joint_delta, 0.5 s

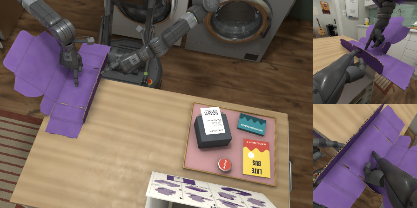R joints 60 23 -76 83 61 -86 57, 432 -66 860, -57 0 -82, 82 2 -57, 0, tips 31 83 88, 28 150 87, 6 41 64, -9 38 58, -21 37 54. L joints 14 41 -42 97 90 -29 -12, 392 80 826, -12 -67 -73, -89 40 -22, 0, tips 31 -83 87, 26 -142 99, 5 -40 64, -10 -38 58, -22 -37 55. Torso joints 368. Base. Camera 1189 370 1988, -48 -5 -87, -19 98 5

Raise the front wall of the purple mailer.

R498486497464526485478500t500500499i500491512m500500500r500500500l500499501 L667489413495339318611500t500500500i502498497m500500500r501500500l500500500 B500500500
